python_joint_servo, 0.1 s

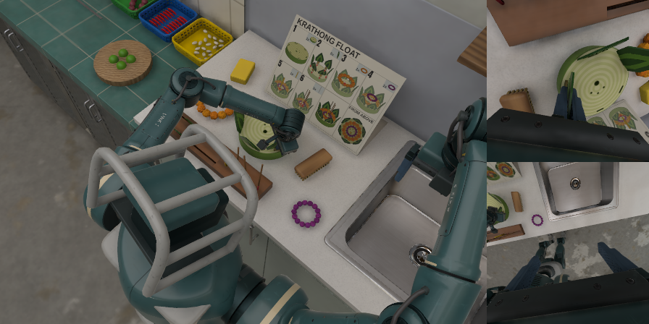R joints -12 146 39 72 -37 115 -159, 371 -305 1456, 0 0 -100, 0 -100 0, 110. L joints 95 19 -111 82 -97 81 35, 533 127 993, 14 26 -96, 47 83 29, 5. Torso joints 492. Base. Camera -86 -271 2109, 38 34 -86, 66 -75 0
right.servo_j([-0.207, 2.553, 0.682, 1.261, -0.654, 2.006, -2.769])
right.gripper.move(0.110)
left.servo_j([1.656, 0.336, -1.940, 1.437, -1.692, 1.413, 0.609])
left.gripper.move(0.005)
torso.move(0.492)
base.move(0.000, 0.000, 0.000)

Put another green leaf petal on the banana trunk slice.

left.servo_j([1.647, 0.334, -1.944, 1.433, -1.699, 1.406, 0.611])
left.gripper.move(0.000)
